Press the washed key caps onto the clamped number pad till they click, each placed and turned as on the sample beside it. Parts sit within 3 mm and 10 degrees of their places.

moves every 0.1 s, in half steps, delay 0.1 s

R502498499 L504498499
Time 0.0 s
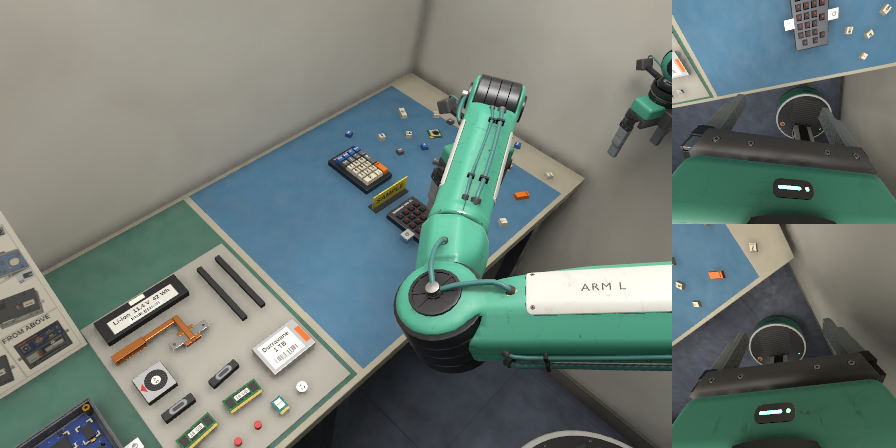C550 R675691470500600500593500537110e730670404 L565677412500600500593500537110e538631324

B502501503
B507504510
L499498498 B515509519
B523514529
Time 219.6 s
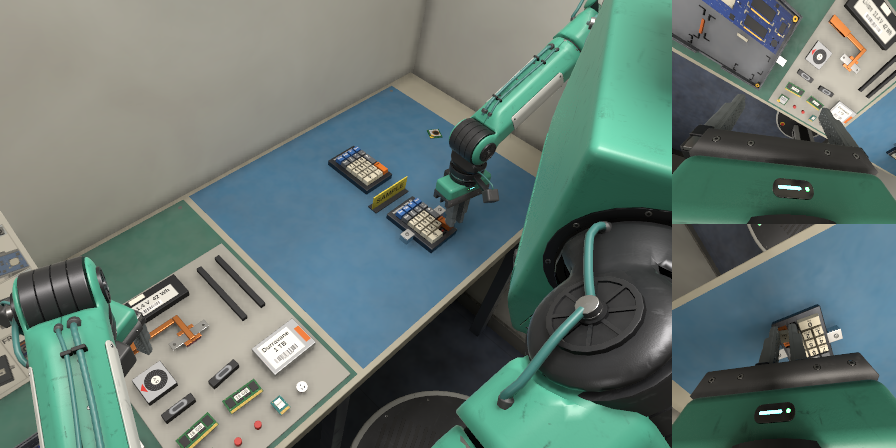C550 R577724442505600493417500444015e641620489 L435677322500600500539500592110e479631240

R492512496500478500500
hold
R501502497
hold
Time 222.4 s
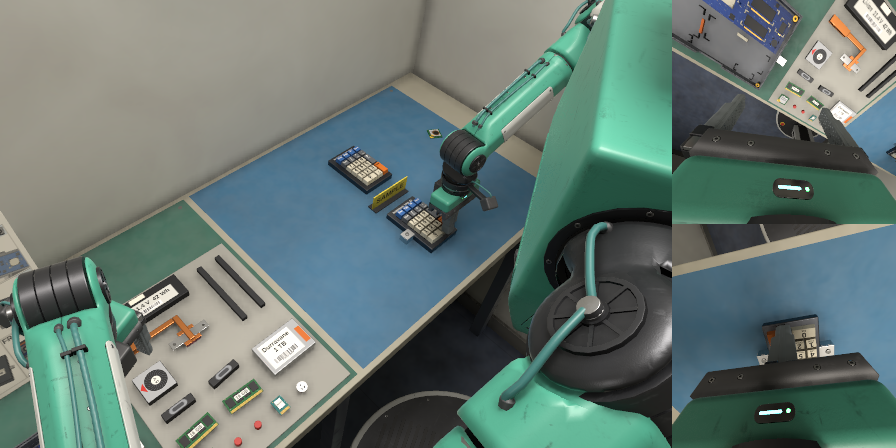C550 R575730441506600494427500432000e638628487 L435677321500600500539500592110e479631240

R502532499e504526486
hold
hold
R502512499
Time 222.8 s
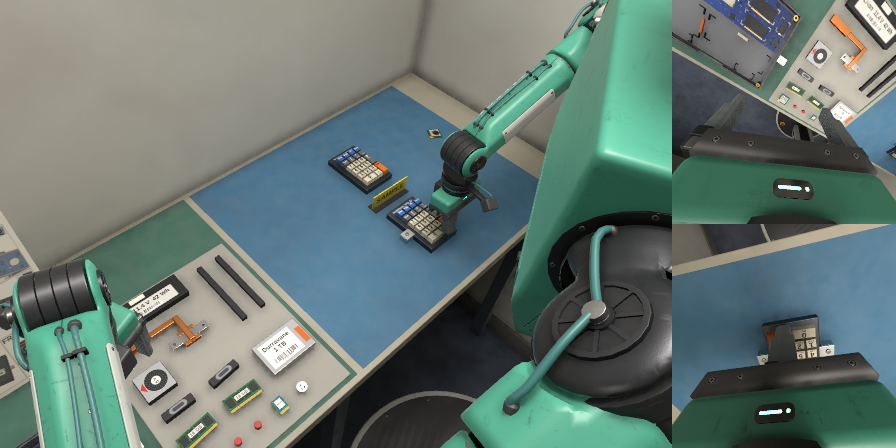C550 R575730441506600495427500432000e639629486 L436677321500600500539500592110e479631240

R502488499
R502452499
R502412499
R495374504
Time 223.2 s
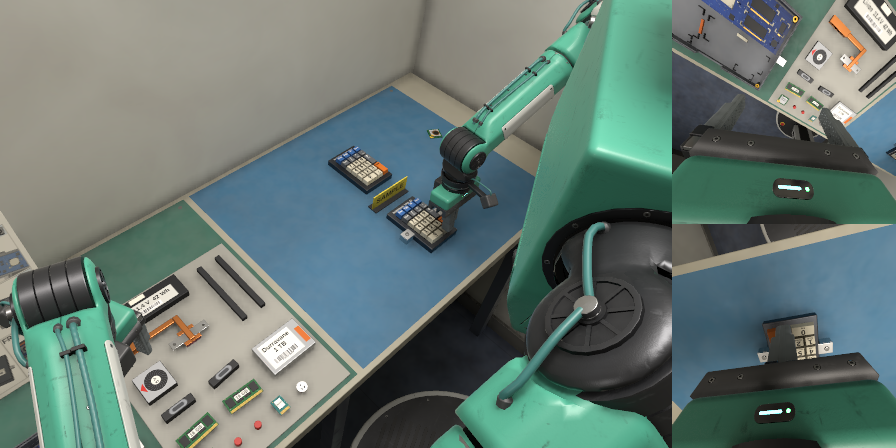C550 R574726441506600494427500432000e639626488 L435678322500600500539500592110e479632240

R485358513500500500540
R467394528500500500540
R451446542500500500540
R444484548500500500540
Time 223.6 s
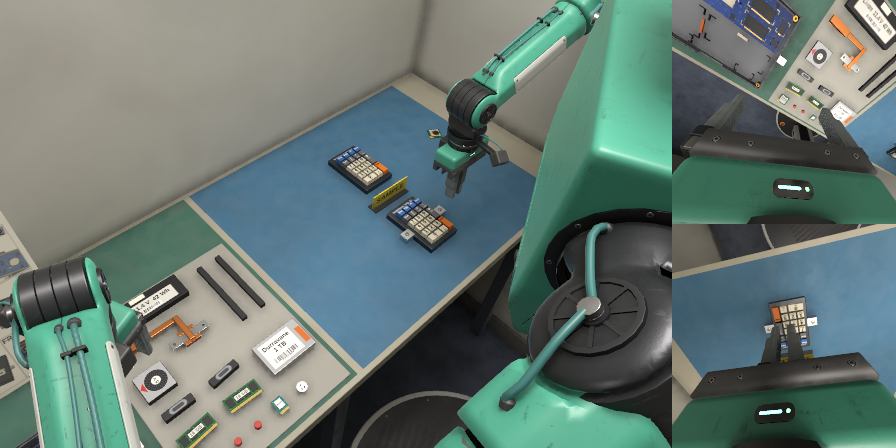C550 R571701444506600494427500432021e638608494 L435677321500600500539500592110e479631240

R445496545500500500540
R461498534500500500540
R475498521500500500531
hold
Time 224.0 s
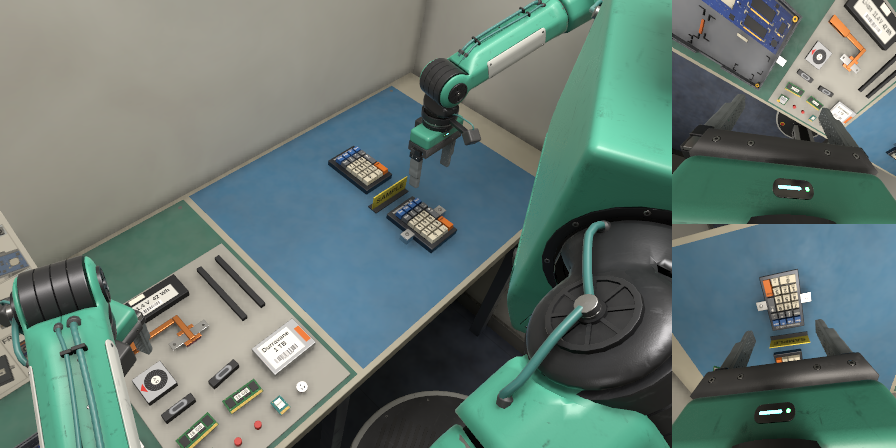C550 R560699453506600494427500432100e635612494 L435677322500600500539500592110e479631240

R498500501
hold
hold
hold
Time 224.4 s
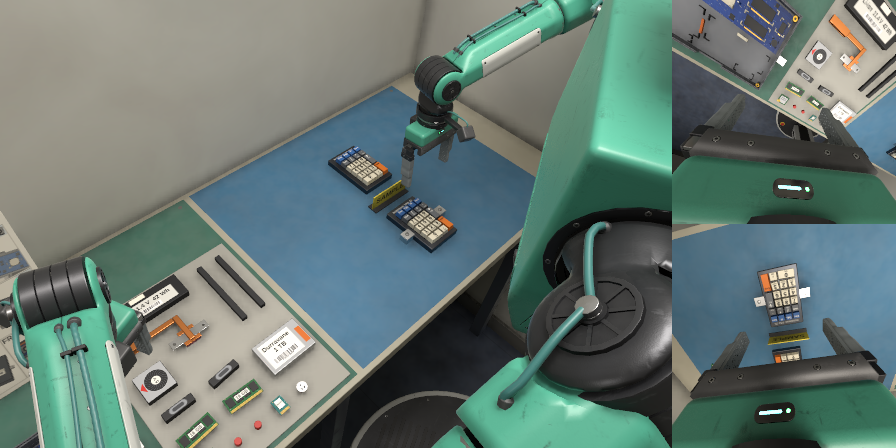C550 R558699454506600494427500432110e635613494 L435677321500600500539500592110e479631240

hold
hold
hold
hold
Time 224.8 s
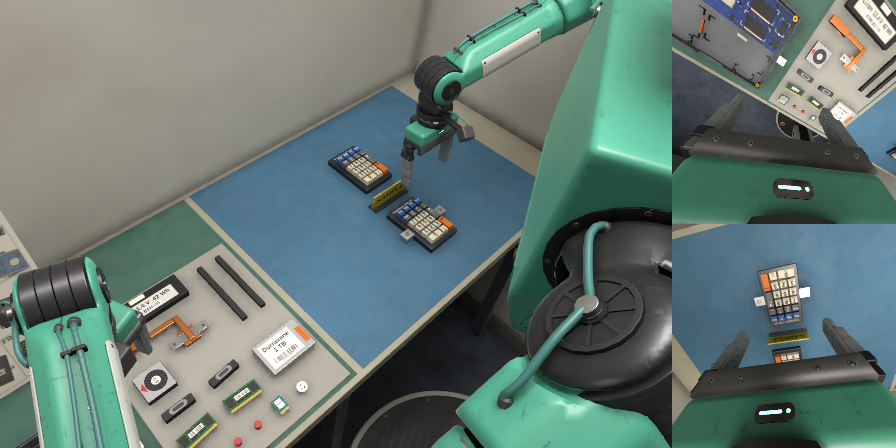C550 R558699454506600494427500432110e635613494 L435677322500600500539500592110e479631240

hold
hold
hold
hold
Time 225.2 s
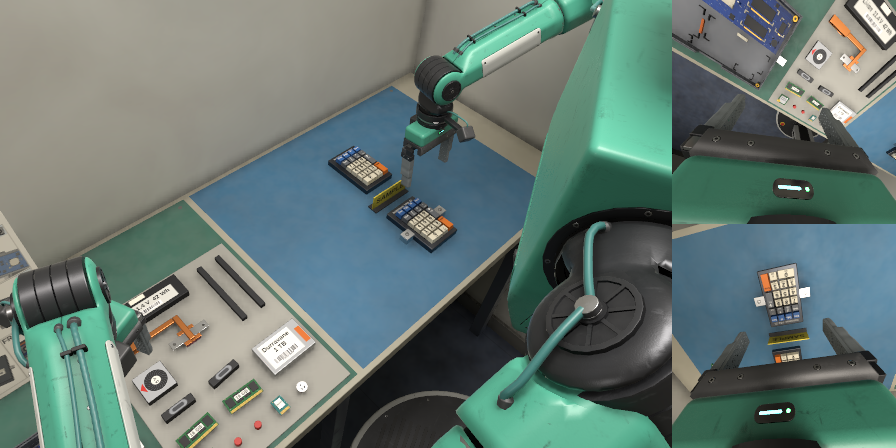C550 R558699454506600494427500432110e635613494 L435677322500600500539500592110e479631240

done
